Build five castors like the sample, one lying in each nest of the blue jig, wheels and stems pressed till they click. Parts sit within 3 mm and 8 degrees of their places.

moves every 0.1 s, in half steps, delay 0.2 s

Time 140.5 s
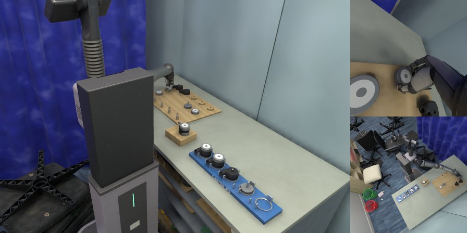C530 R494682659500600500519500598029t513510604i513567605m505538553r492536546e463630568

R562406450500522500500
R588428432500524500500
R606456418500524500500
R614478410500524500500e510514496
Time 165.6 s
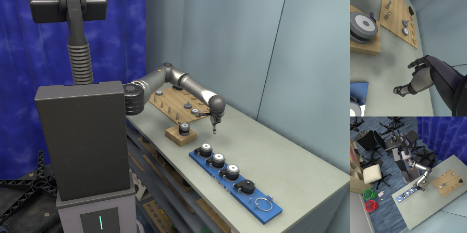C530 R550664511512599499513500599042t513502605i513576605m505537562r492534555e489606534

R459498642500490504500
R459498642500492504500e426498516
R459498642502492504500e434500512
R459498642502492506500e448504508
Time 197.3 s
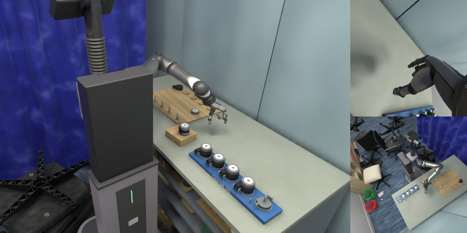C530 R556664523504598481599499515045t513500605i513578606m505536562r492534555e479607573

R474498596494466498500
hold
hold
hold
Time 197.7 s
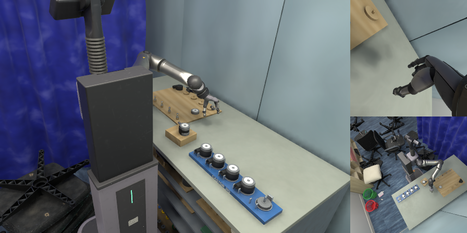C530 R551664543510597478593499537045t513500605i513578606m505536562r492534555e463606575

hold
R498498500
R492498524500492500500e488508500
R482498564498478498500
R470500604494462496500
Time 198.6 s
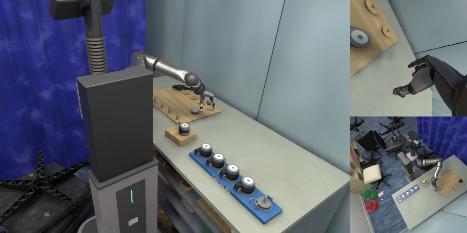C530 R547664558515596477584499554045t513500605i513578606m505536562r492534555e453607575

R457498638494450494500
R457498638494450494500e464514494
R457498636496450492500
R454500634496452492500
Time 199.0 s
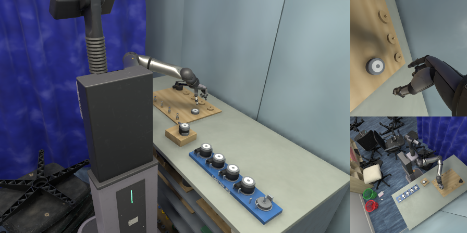C530 R541664580524595479567500574045t513500605i513578606m505536562r492534555e444608574

R452500634496452492500
R452498634498452492500e496512500
R452498634498450492500e502516500
R452498634498450492500e510518502
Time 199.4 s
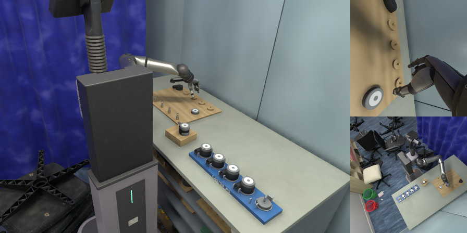C530 R534664603533593484544500590045t513500605i513578606m505536562r492534555e440610573

R452496634498450492500e518514504
R452498632500452492500e528516506
R452500632500452492500
R452498632502450490500
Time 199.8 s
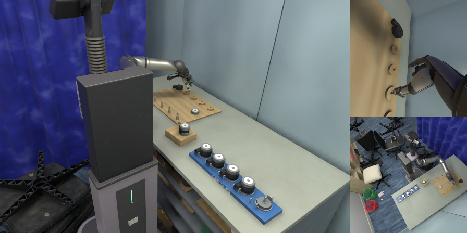C530 R526664625541591492518500598045t513500605i513578606m505536562r492534555e441612573

R452500632502450490500
R454510628502450492500
R456524622502452492500
R464540596504460494500
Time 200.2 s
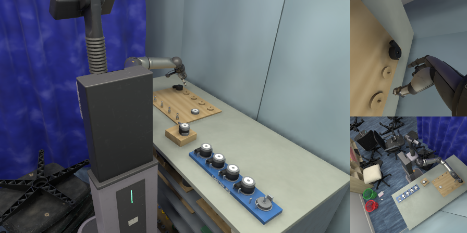C530 R519664648546589504490500599045t513500605i513578606m505536562r492534555e448615575

R476548560504470496500
R488542526504482498500
hold
R498510500
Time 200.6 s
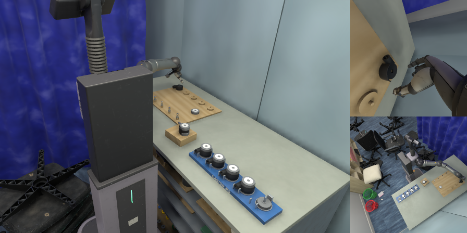C530 R513670665547587516467501594045t513500605i513578606m505536562r492534555e462619575

hold
hold
hold
hold
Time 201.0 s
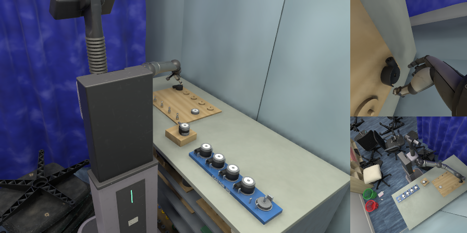C530 R512673667547587518463500593045t513500605i513578606m505536562r492534555e465621575

hold
R500496496
hold
R500496496
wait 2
R500508494
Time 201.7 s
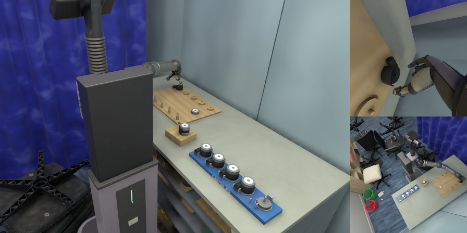C530 R512673666547587518463500593045t513500605i513578606m505536562r492534555e465621575

R502518494
R502532494
R502542494
R500540496t500506501i500495501m500500499
R500532496t500502500i500498500m499500500
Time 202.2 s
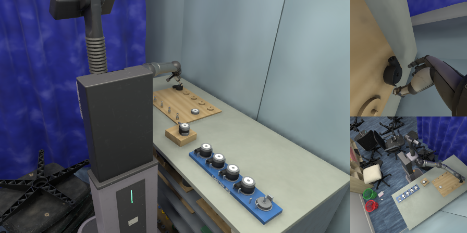C530 R513676666547587519463500593045t513500605i513578606m505536562r492534555e465622574

R498518498t500507501i500493501m500500499
Rt501514500i501486500m500500498r500500498
Rt500498500i500503500m500500501r500500501
R500498496t500502500i500499500m500500499r500500499
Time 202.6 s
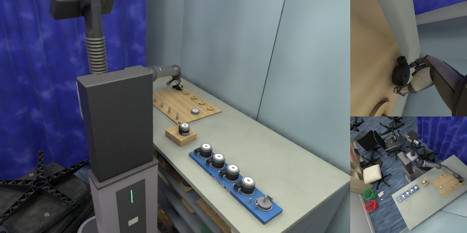C530 R513682666547587518463500593040t513503605i513575606m505536562r492534555e468626573

Rt500509499i500491499m500500498r500501498
Rt501519498i501481498r500500497
Rt501518498i501483498m500500497
Rt501521496i502480496m500500497r500500498
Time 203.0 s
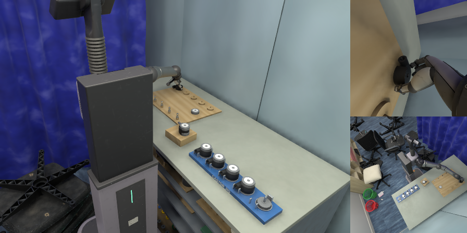C530 R513682666547587518463500593033t513508605i513571606m505536561r492534554e468626573

Rr500500498
Rt501521496i502479496m500500497r500500498
Rr500500498
hold
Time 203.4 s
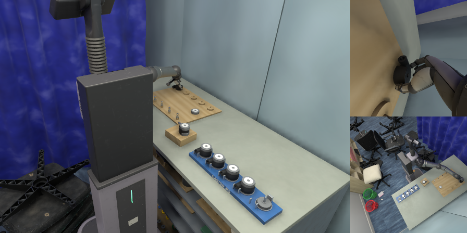C530 R513682666547587518463500593031t513509605i513569606m505537557r492534551e468626573

R498488498m500500498r500501498
R498470498
R498450498
R498438496m500501499r500501499
R498452496
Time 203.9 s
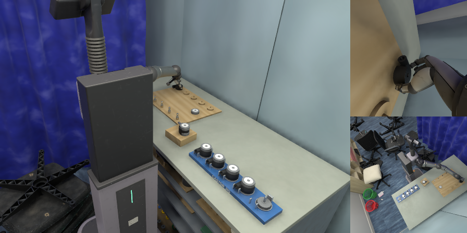C530 R513681666547587518463500593031t513509605i513569606m505537554r492535548e467625574

R498486498
R500510498
R500516498
hold
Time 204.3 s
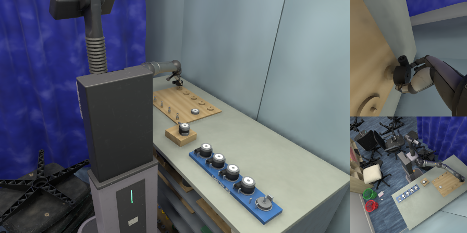C530 R513674666547587519463500593031t513509605i513569606m505537553r492536547e464621575

hold
hold
hold
R500488498e502498498
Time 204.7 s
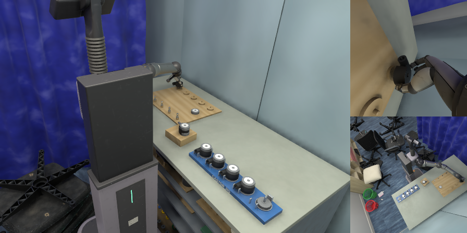C530 R513676666547587519463500593031t513509605i513569606m505537553r492536547e465622574

R498474498e502484498
R498456498e502464500
R498440496e498448500
R500432496e498440502
R500438496e500446500
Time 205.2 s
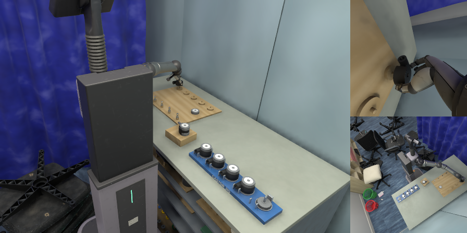C530 R513673666547587518463500593031t513509605i513569606m505537553r492536547e465620574

R498442498e502446500
R498446498e502450500
R498448498e502452500
R500450496e502454500
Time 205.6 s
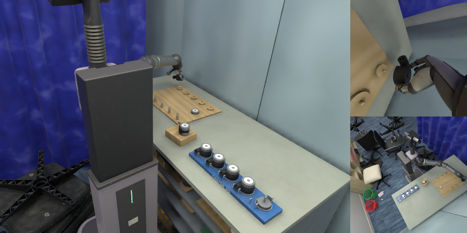C530 R513663666547587518463500593031t513509605i513569606m505537553r492536547e464611575

R498450498e502452498
R498454498e504456498
R498466498e508464498
hold
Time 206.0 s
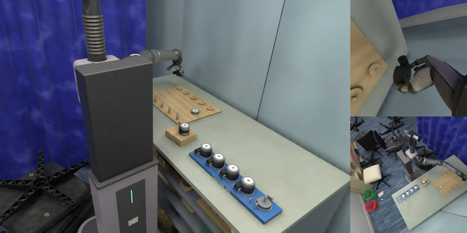C530 R513655666547587518463500593031t513509605i513569606m505537553r492536547e464603575

hold
hold
hold
B499500499
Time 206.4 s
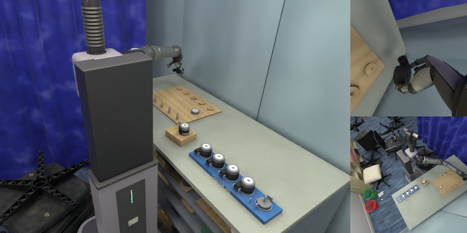C530 R513651666547587518463500593031t513509605i513569606m505537553r492536547e465598574

B493503491
B480507476
B466513459
B455517446
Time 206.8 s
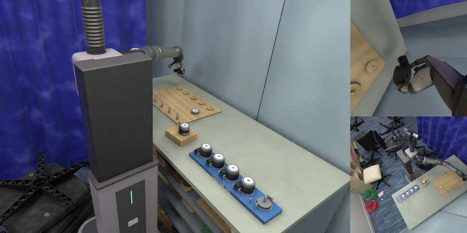C530 R516652663547587517465500594031t513509605i513569606m505537553r492536547e466598573

B448521436
B444522431
B445523431
B450521437
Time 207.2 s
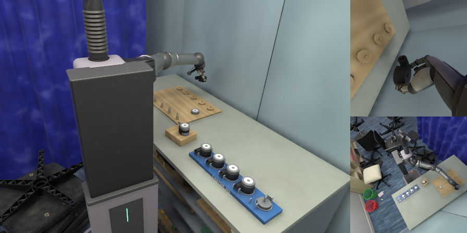C530 R553651626549587510481500598031t513509605i513569606m505537553r492536547e485598549

B458517447
B469512461
B482506477
hold
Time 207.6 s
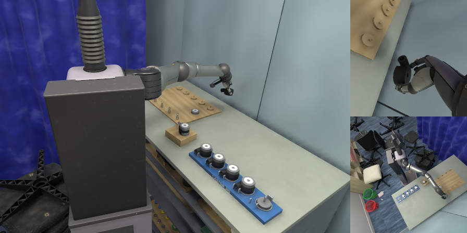C530 R583650581550587501498499600031t513509605i513569606m505537553r492536547e505598516

hold
Rt502521497
hold
hold
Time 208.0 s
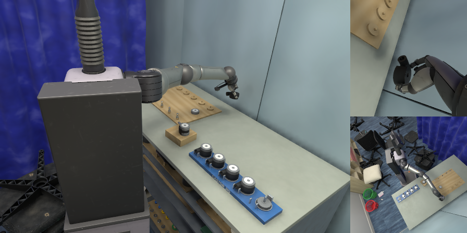C530 R587651575550587499501500600031t513509605i513569606m505537553r492536547e509598508

hold
hold
hold
R498498478
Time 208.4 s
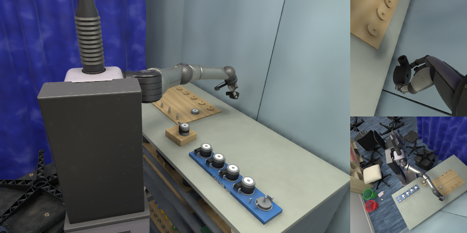C530 R587651575550587500501500600031t513509605i513569606m505537553r492536547e508598509

R498500452
R496502414500496500500
R494506384500494500500
R493508362500492500500e458490520
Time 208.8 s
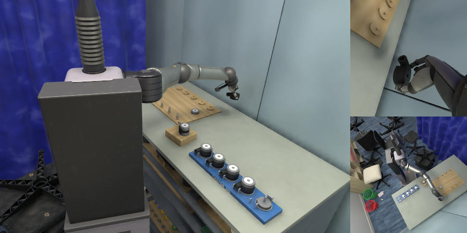C530 R587651571550587500501500600031t513509605i513569606m505537553r492536547e506598510

R495508352500490500500e468500510
R495508348500490500500
R497508348500490500500
R495510348500488500500
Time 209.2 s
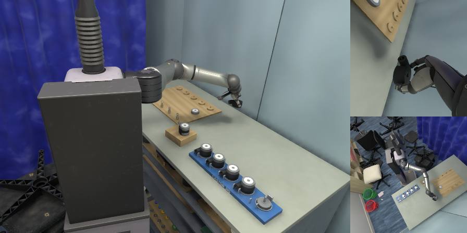C530 R587653550550587502496499600031t513509605i513569606m505537553r492536547e498596513

R497508348500488500500
R497508348500490500500
R497508348500490500500
R495510348498490500500e554524472
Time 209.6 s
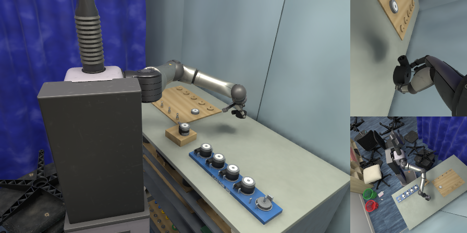C530 R587655525550586506490499599031t513509605i513569606m505537553r492536547e499596513

R495510348498490502500e562528464
R495508350500490502500
R495508350500490502500
R495508350500490500500
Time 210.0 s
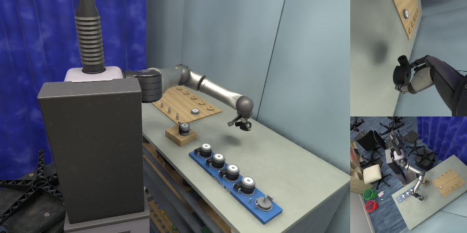C530 R587657501549587508484500599031t513509605i513569606m505537553r492536547e507599509

R495508350500490500500
R495508350500490500500
R497508350500488500500e584504412
R497508350498490500500e590478400
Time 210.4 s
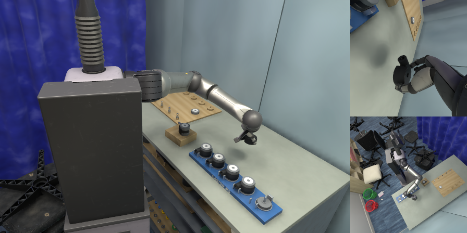C530 R586658477549587511479499598031t513509605i513569606m505537553r492536547e519603500

R497508352500490502500e588460390
R495510352500490502500e582456376
R493510352500490502500e573452360
R495508352498488500500
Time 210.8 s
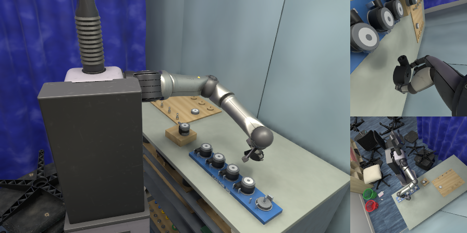C530 R586660452547587514473499596031t513509605i513569606m505537553r492536547e534601485

R495506354498490500500
R497508358500488498500
R497516364500490498500
R496528394498492500500
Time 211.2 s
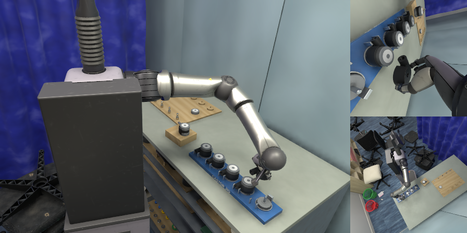C530 R586662428546587517467499594031t513509605i513569606m505537553r492536547e545592461

R494538428
R494530466
R494518488
R496504498498500500500
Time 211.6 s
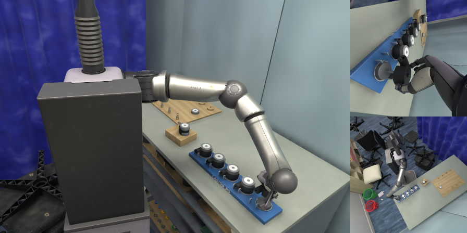C530 R586667412545587520463498593031t513509605i513569606m505537553r492536547e545585434

hold
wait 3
R498498504
R498498506
hold
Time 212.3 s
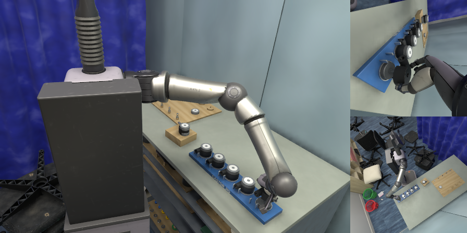C530 R586669411545587519463499593031t513509605i513569606m505537553r492536547e545586432

hold
hold
R494502502
R492510502500498500500
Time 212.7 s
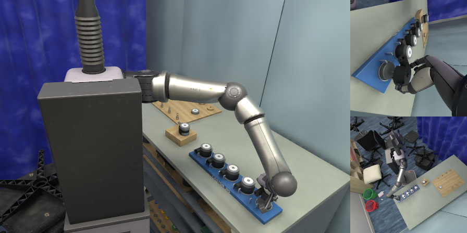C530 R586669412545587519463499593031t513509605i513569606m505537553r492536547e545586432

R492522500
R492530500498498502500
R494536500
R496538502
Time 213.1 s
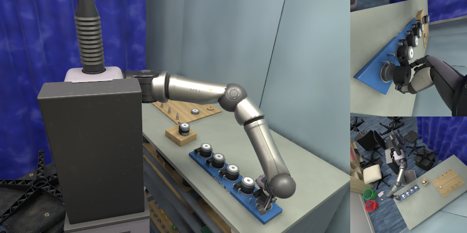C530 R585671412545587519462499592031t513509605i513569606m505537553r492536547e545586431

R498532502
R498524502
hold
hold
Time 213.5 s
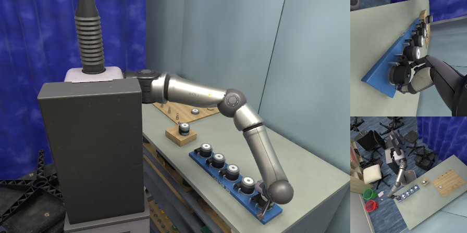C530 R585677412544588519462499592031t513509605i513569606m505537553r492536547e544590428

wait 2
R498500502t501516498i501485498
Rt500505500i500495500
Rt500499500i500501500
R498494502t500498500i500502500
R498478502t500497500i500503500
R496456506t500498500i500501500
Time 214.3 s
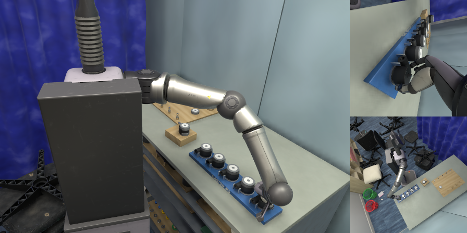C530 R585678412544588519462500592033t513508605i513570606m505537553r492536547e543591427

R492432526500502502500t500494500i500505500m500500502r500499502
R484418554498504504500t500495500m500500505r500499504
R474432590498506508500t500497500r500499504
R466456614496508510500m500500505r500499505
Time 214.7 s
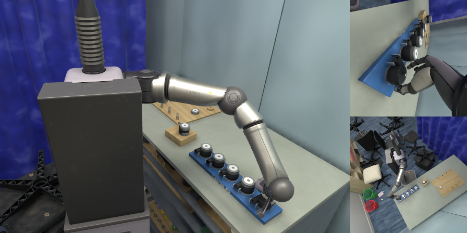C530 R585673412544588519462500592037t513505605i513573606m505537553r492536548e545587431

R458482628496508512500m500500504r500499504
R456496632496508510500m500499504e451592680
R457498636496506510500i499500500r500500502e437564660
R461496642498506508500e435522638
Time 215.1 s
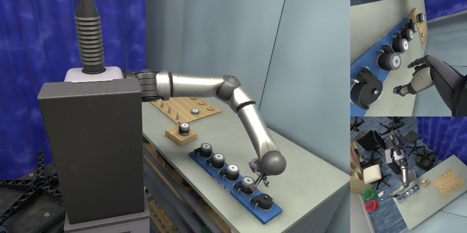C530 R581664428540590515466500594042t513502605i513576606m505537559r492534553e545591460

R463494644498506508500m500500501e434486622
R463494644498506508500e434460608
R463494640498506510500e430454598
R463494638498506510500e424456590
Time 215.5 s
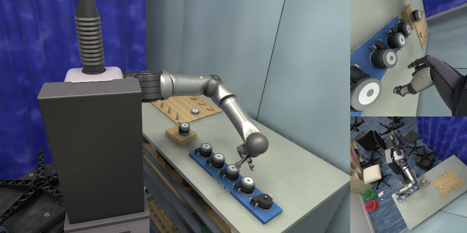C530 R574665450535593511469500595042t513502605i512576606m505536562r492534555e534599484

R463494638498506510500e414468584
R463496638498508510500e410468576
R461498638498508510500
R461498638498508510500
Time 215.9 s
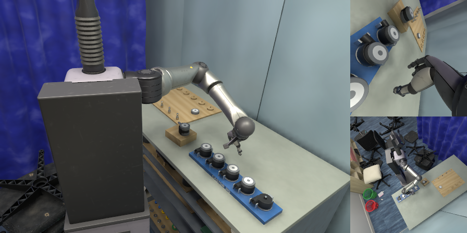C530 R567664473530595508473500596042t513502605i512576606m505536562r492534555e522592500

R461498636498506510500
R461496636498506510500
R461496636498506510500
R461496638500508510500
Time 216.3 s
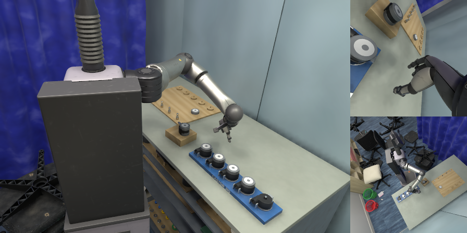C530 R561664495525597506477500597042t513502605i512576606m505536562r492534555e507586510

R461498638500508512500
R461498638500508512500
R461498636498506510500e450488510
R461496636498506510500e456494508
